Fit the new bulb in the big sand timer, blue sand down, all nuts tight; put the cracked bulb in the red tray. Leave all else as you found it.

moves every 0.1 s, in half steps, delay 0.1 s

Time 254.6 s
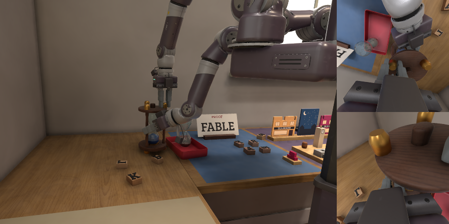C512 R478568467423549542548499588012e552476444 L498543479500600500408500460024e518427447

hold
L503498500500546500500
L503498500500592500500
L503498500502612501500
L503498500502614501500
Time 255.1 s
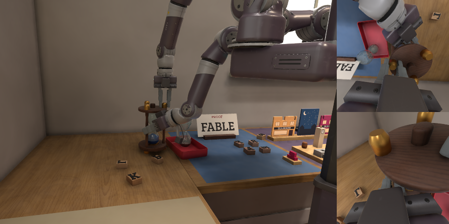C512 R478568467424549542548499588012e552476444 L498543479500600500401500512024e518426447

L503498500500616500500
L501498498499614502500
L501498498500612503500
L503500500502612501500
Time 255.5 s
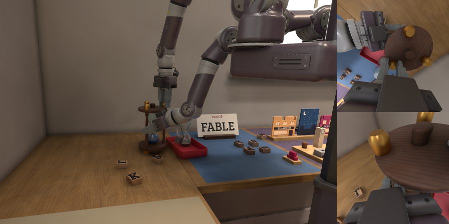C512 R478568467424549542548499588012e552476444 L498543479500600500443500582024e518426447

L502498501500614500500
L502498501499614502500
L502498501502614501500
L503498500502614501500
